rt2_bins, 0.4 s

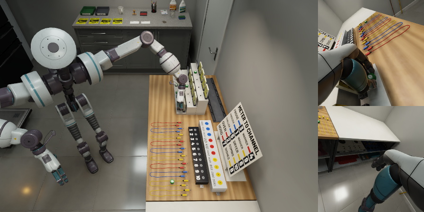R 579 -308 1097, 0 0 -100, 100 0 0, 119, tips 21 -14 152, 30 130 154, 6 130 155. L 517 717 892, 6 -3 -100, -78 63 -7, 19, tips 21 -38 153, 30 -78 154, 6 -77 154. Base. Camera 1318 -200 2194, -52 44 -73, 64 77 1

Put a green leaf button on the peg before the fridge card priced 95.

0 128 128 128 128 128 128 0 128 128 128 128 128 128 128 128 128 128 128 128 128 128 128 207 128 133 129 128 123 129 128 125 129 128 128 128
